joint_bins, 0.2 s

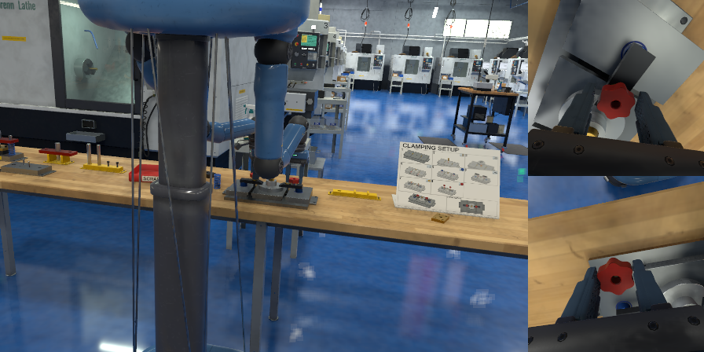R joints 11 -4 118 0 -114 -11, 391 -273 129, 0 0 -100, 0 100 0, 43. L joints -33 31 63 0 -95 -36, 530 -79 92, 0 0 -100, 94 35 0, 52. Torso joints 816. Base. Camera -1271 -473 600, 95 18 -27, 21 -98 5

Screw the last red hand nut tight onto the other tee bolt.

128 128 128 128 128 128 88 128 128 127 128 129 206 141 128 128 128 128
